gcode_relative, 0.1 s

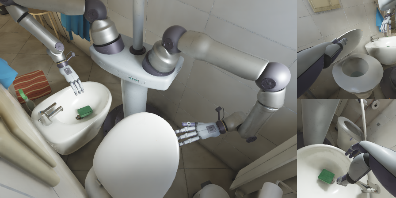R 187 -318 538, 1 -1 -100, 32 95 0, 84, tips 16 1 137, 27 102 138, 6 102 138, -16 102 134. L 179 423 599, 18 -49 -85, -72 52 -45, 36, tips 61 -114 82, 34 -165 96, 6 -170 110, -22 -160 106. Camera 652 401 1380, -57 -26 -78, -48 87 6

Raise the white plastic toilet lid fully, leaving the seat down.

T1 G91 G1 X0.0 Y0.0 Z0.0 A0.0 B0.0 C0.0 S84.1
T2 G91 G1 X13.9 Y-5.9 Z18.0 A0.3 B0.1 C1.1 S37.3
T2 M100 (index) 0.1 1.2 1.4
T2 M100 (middle) 0.0 -1.1 -2.0
